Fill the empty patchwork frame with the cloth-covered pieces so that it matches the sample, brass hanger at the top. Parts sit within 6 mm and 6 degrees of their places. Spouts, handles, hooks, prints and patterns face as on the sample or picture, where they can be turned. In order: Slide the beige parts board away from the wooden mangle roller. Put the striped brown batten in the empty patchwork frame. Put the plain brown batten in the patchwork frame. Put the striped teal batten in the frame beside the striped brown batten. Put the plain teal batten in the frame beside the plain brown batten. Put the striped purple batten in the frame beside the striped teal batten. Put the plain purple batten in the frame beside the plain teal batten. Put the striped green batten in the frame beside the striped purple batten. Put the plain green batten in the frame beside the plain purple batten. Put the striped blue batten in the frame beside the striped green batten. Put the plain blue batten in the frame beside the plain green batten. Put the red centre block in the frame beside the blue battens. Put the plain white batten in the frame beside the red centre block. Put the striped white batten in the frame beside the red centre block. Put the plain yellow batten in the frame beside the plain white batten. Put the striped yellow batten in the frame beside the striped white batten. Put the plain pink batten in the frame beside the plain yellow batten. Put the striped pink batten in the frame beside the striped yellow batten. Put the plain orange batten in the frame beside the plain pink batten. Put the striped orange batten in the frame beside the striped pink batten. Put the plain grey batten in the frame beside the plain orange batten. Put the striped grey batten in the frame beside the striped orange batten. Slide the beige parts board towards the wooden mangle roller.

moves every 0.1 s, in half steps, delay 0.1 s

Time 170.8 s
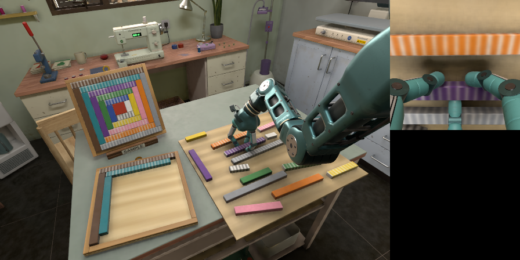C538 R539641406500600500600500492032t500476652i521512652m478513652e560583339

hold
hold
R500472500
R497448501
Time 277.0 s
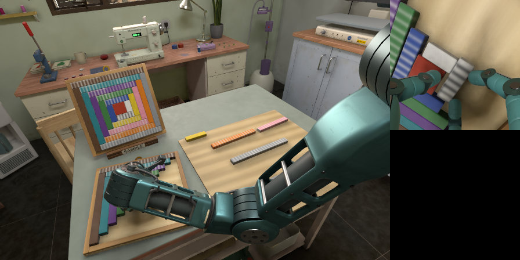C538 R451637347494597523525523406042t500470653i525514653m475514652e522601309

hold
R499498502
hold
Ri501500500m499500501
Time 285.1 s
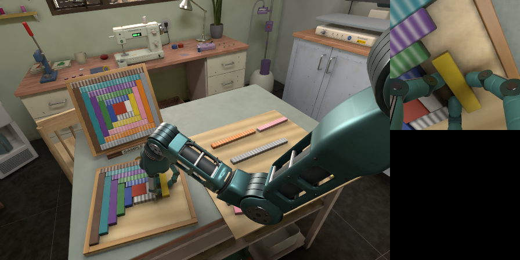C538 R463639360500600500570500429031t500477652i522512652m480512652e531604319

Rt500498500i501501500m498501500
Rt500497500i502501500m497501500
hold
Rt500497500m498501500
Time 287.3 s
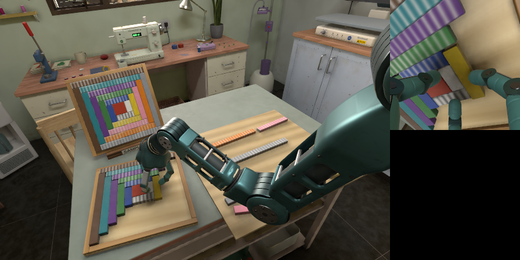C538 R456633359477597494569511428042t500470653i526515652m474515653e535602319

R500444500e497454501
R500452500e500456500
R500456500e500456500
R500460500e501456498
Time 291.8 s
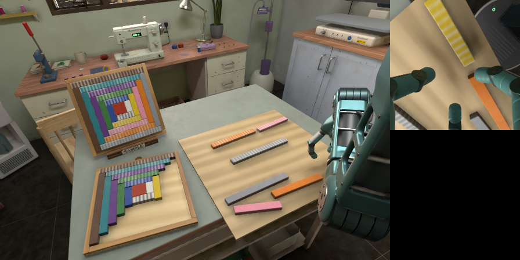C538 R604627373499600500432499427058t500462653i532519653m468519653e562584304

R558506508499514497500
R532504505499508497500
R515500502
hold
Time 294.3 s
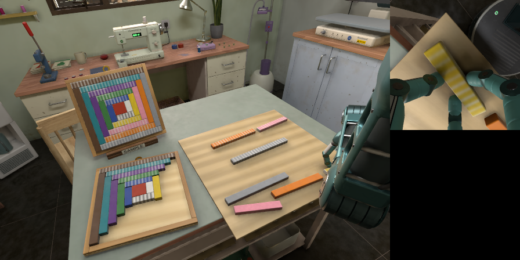C538 R613641373500600500425500434029t500477652i522513652m482510651e563584306

Ri493496498
hold
hold
R500472500
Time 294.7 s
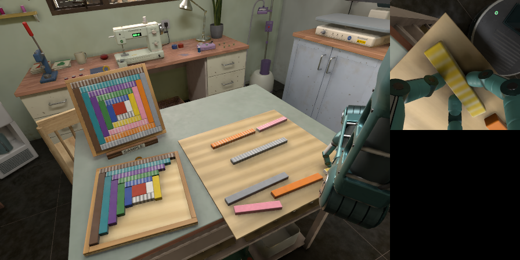C538 R613641373500600500425500434028t500478652i522513652m483510651e563584306

R497450501
R485454505
R467478509
R443490515500502500500
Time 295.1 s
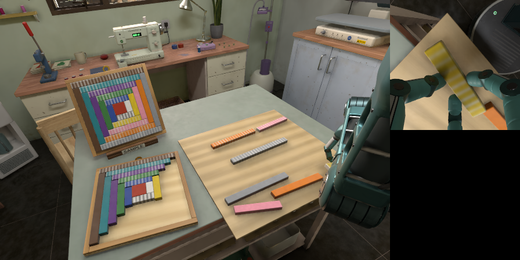C538 R611634374500600500425500434028t500479652i522513653m483510651e563584306

R421490521
R401490523500502500500
R390490522
R383492518
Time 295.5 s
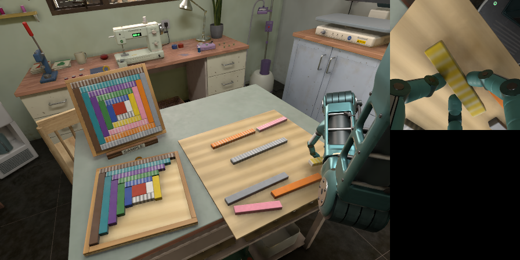C538 R594632378501600500424501435028t500479652i522513653m483510651e562584303

R383494515499498502500
R383496511499494502500
R384496509501494503500
R383498502501494503500
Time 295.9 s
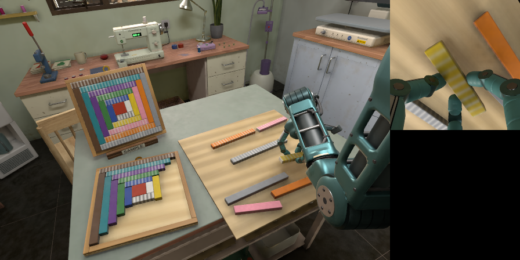C538 R573631380501600500425501434028t500479652i522513653m483510651e562584303

R384498497499494502500
R381498493499492502500
R382498492499492502500
R384500485499492502500
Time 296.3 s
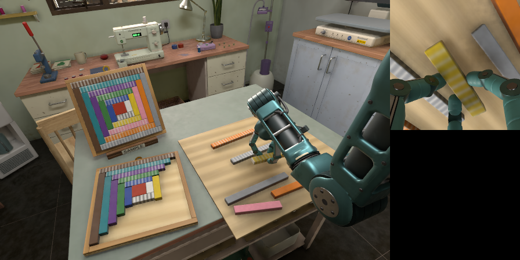C538 R546630380501600501429501430028t500479652i522513653m483510651e559584308

R386500482499494502500
R386500478499494502500
R386500473499494502500
R386500469
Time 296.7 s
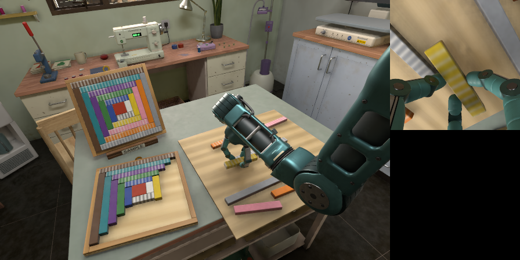C538 R523630376501600501432501427028t500479652i522513653m483510651e552583314

R387500467499498502500
R389500463499498502500
R392500458
R393500454
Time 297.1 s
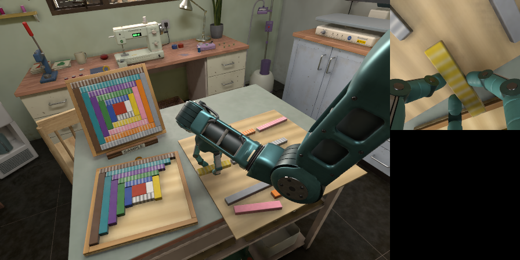C538 R502630369501600501433501426028t500479652i522513653m483510651e543581317

R395500450499502502500
R395500446499504502500
R398500441499504502500
R402498438497506501500
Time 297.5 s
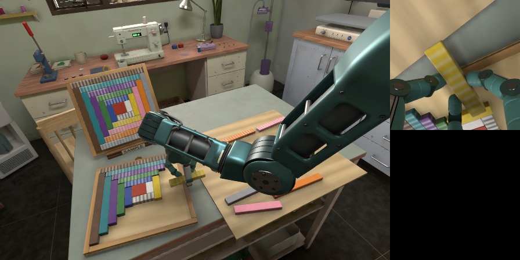C538 R481630359500600501432501427028t500479652i522513653m483510651e529576319

R405498436500506500500
R413498438500508500500
R423500441499508502500
R444500453
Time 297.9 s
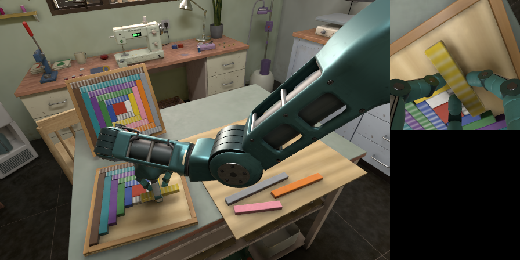C538 R459630345501600501428501430028t500479652i522513653m483510651e508564316

R464500467499504502500
R482500483
hold
hold
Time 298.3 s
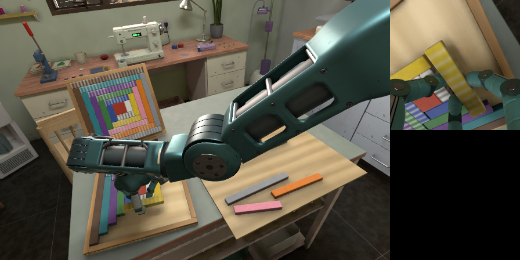C538 R452630339500600501427500432028t500479652i522513653m483510651e503560315

hold
hold
R500518500498500499500
R500538500
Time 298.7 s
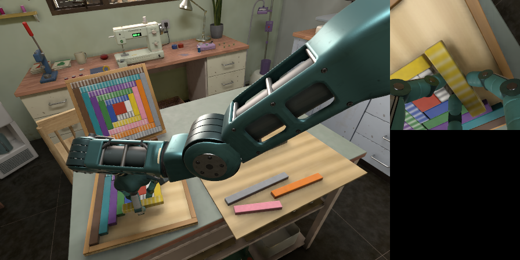C538 R453630339500600500427500432028t500479652i522513653m483510651e503560315

R500544500
R500538500
R500524500
R500514500
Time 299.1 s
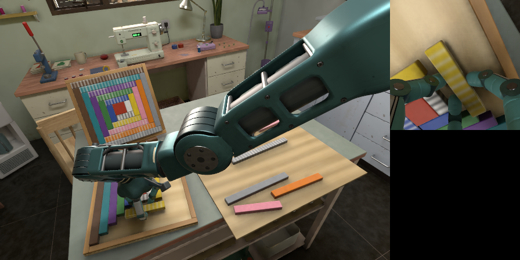C538 R453638339500600500427500432028t500479652i522513653m483510651e500556315

Rt500501499i495497498m501500499
Rt500496500i500500499m496503500
Rt500492501i503502500m492505501
Rt500492501i504502500m492505502
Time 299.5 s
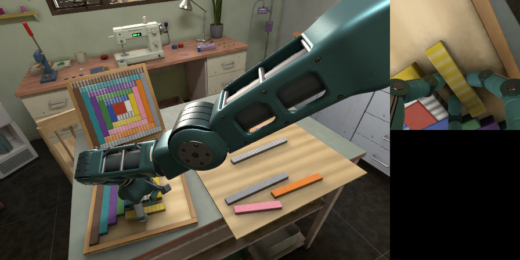C538 R452640339500600500427500432030t500477652i522513652m482510651e498555316

Rm494504501
Rt500498500m497501500
hold
R500498500503500499500
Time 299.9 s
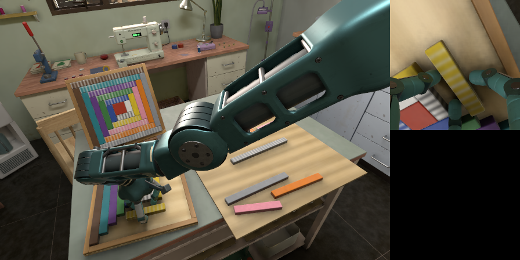C538 R453640339500600500427500432043t500470653i526515653m474515652e499555316

R502490501516498505500
R502480501530498508500
R505482503532500509500
R498488511526502506500
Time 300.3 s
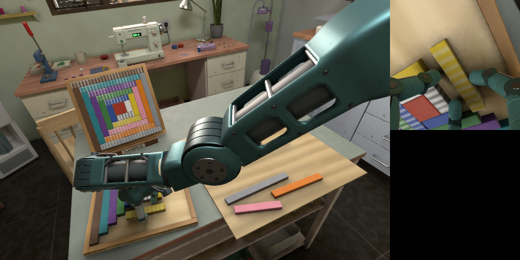C538 R453637340496599515427508432044t500470653i526515653m474515652e505562311

R495496520514500504500
R491498527506500501500i499500500
R494500526
R495498520
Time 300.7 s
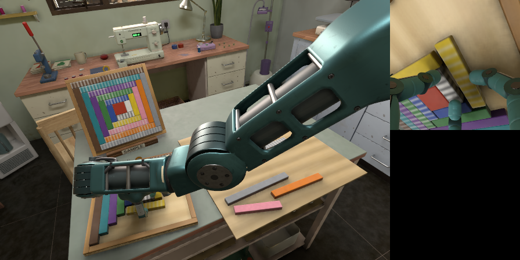C538 R452636344495597522426511433043t500470653i526515653m474515652e504561311

R498498511
hold
hold
hold
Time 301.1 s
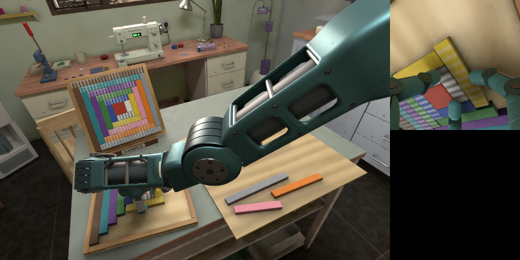C538 R451636346495597522426511433044t500470653i526515653m474515652e503560312

R500496500e500494500
R500484500e500482500
R500466500e500468500
R500450500e504462500
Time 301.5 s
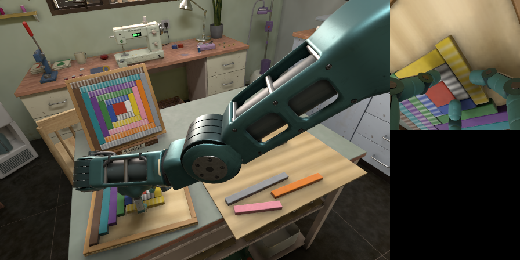C538 R451634346495597522426511433043t500470653i526515653m474515652e503559312

R500446500e505460499
R502452501e503460499
R502458501e500458500
R500462500e500456500
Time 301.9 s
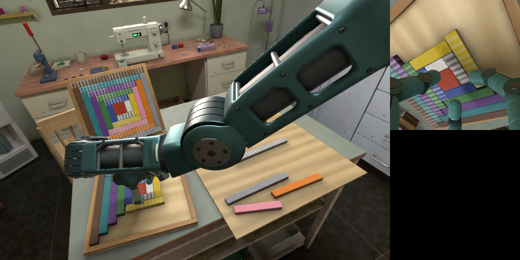C538 R451622346495597522426511433043t500470653i526515653m474515652e504549312

R500470500e495452501
Re495468501
hold
hold
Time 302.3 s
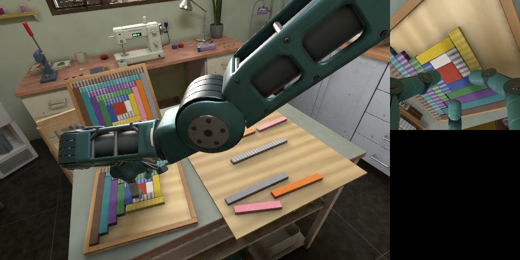C538 R451619346495597522426511433043t500470653i526515653m474515652e503542312

R498498499
hold
R503500499t500499500i501501500m499501500
R517502498497498498500
R538504499492496498500
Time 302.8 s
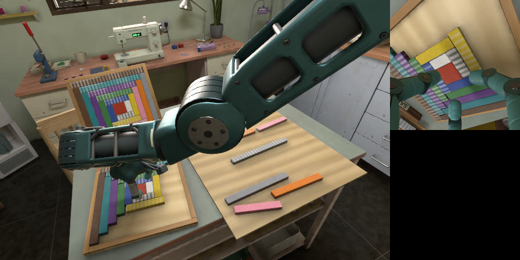C538 R452619346495597522426511433044t500469653i526515653m473515652e504544312

R564506498488496497500
R584508498484494495500
R602510495484494495500
R608512493484494495500
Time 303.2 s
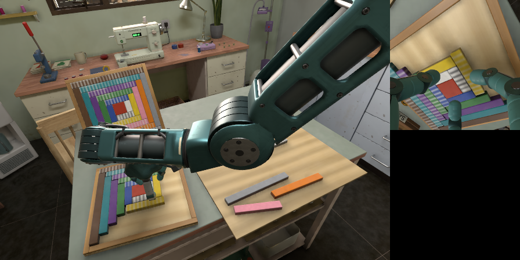C538 R463620345496599514429507430045t500469653i527516653m473516652e516553312

R613514492487494495500
R612512494490496497500
R612512494492498498500
R612512494494502499500
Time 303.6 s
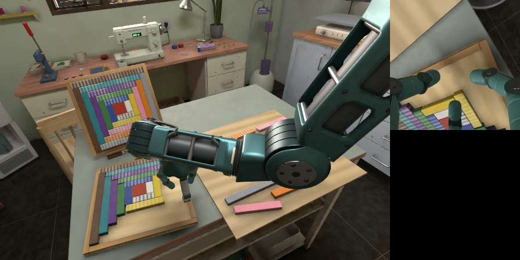C538 R486623343499600505432503427045t500469653i527516653m473516652e538563310

R613514492495504497500
R613514492497506498500
R612514491498510499500
R609512492498514499500
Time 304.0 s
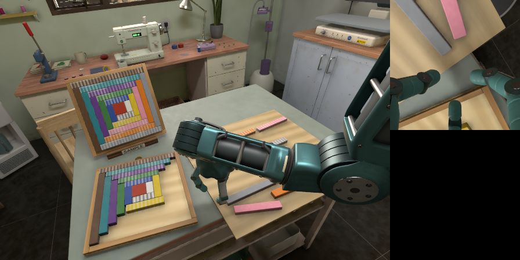C538 R509625342500600501430500428045t500469653i527516653m473516652e558566305

R604512493498518499500
R591510495500520500500
R568508495501518498500
R544506496501512498500
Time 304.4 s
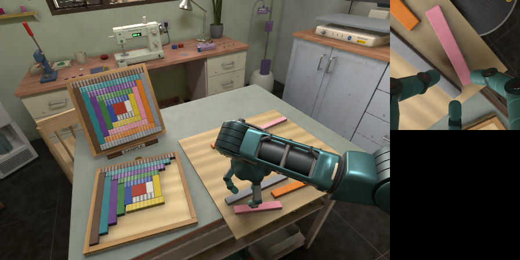C538 R532628340499600500421499438046t500469653i527516653m473516652e575565295

R522504499501506498500
hold
hold
R500504500
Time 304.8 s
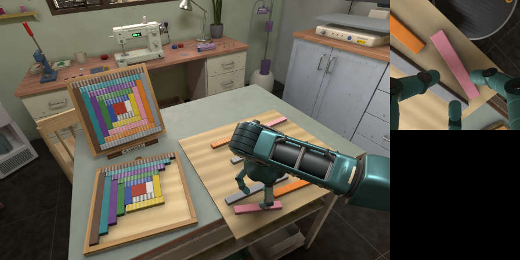C538 R536628340500600500419500442046t500469653i527516653m473516652e577565294

R502522501500502500500
R502544501
R502554501
R499550502
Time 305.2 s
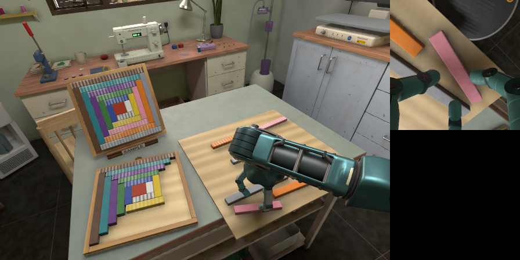C538 R536633340500600500418500442046t500469653i527516653m473516652e576565294

R499536502
R500522500
hold
hold
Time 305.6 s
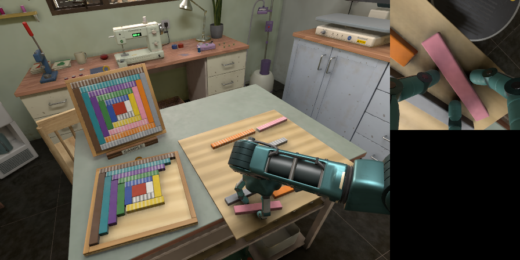C538 R536641340500600500418500442046t500469653i527516653m473516652e575565295

R500502500t500503500i498499500m502499500
Rt500509500i493496500m507496500
Rt500503500i498499500m502499500
Rt500504498i494496498m505497498
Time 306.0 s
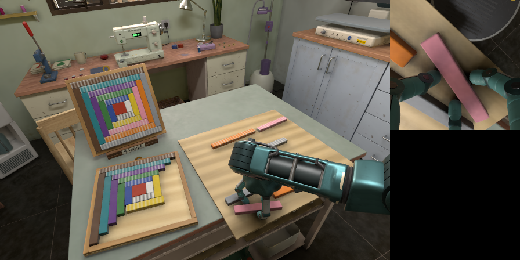C538 R536641340500600500418500442041t500472653i525515652m475515652e575565295

Rt500505498i492496498m507496498
R500500500i493496498
Rm505497499
hold
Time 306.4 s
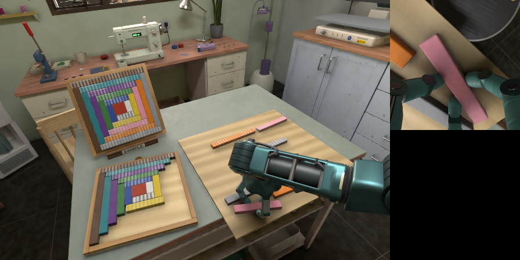C538 R536641340500600500418500442031t500477652i521512652m480512652e575565295

Ri494496498
R500496500
R500472500
R497450501
R491456504500492500500
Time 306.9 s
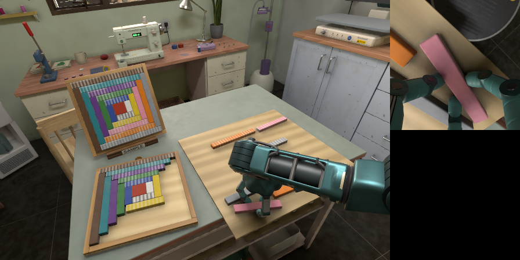C538 R536639340500600500418500442031t500477652i521512652m480512652e575565295

R483476506500482500500
R466488510500470500500
R452490516500458500500
R441490519500450500500
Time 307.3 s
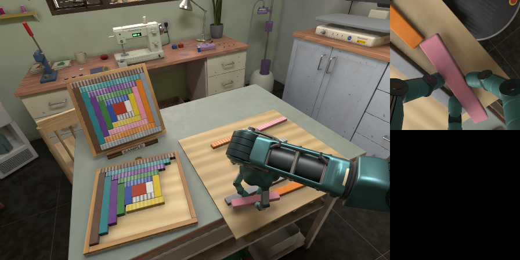C538 R533633341500600500425500433031t500477652i521512652m480512652e575565295

R434490522500444500500
R429490523500442500500m504499498
R426492524500440500500
R424496523500442500500
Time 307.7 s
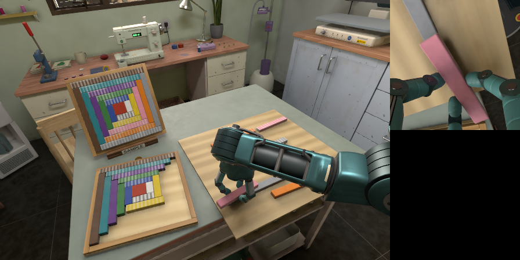C538 R518630346501600500460500408030t500477652i521512652m480512651e568566300

R420498525499442502500m504499499
R418498526499442502500i494496497m504499499
R418498526501442503500i494496497m504499499
R415498527502440501500i494496497m504499499
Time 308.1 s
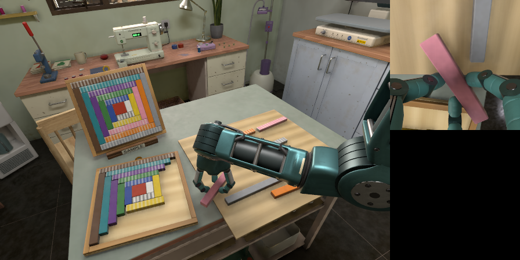C538 R503630351501600499496499400031t500477652i521512652m480512651e561566304

R415500527500440500500m504499499
R411500529499442502500m504499499
R412500528499442502500m504499499
R417498528501446503500
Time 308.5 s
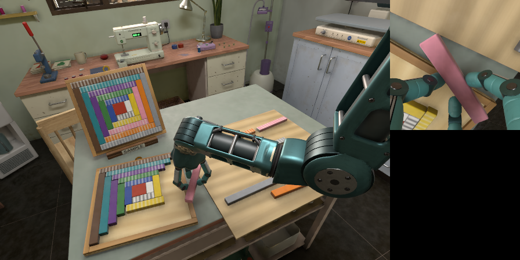C538 R483630357501600499541499409031t500477652i521512652m480512652e547565311

R426498524502452501500
R445500519502464501500
R462500513499474502500
R480500507499486502500m504499498
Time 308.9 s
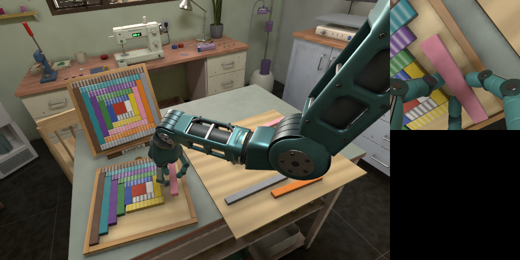C538 R470630361501600500567500426031t500477652i521512652m480512652e538562317

Rm504499498
Ri494496498m504499499
Rm504499499
R501502498m504499499
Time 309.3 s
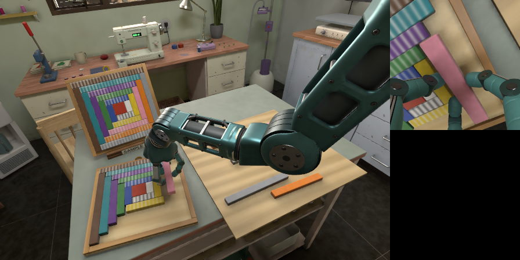C538 R468630362500600500570500429030t500477652i521512652m480512651e537562317

R501518498i494496497m504499498
R500536500i494496497m504499499
R500542500i494496497m504499499
R500538500i494496498m504500499
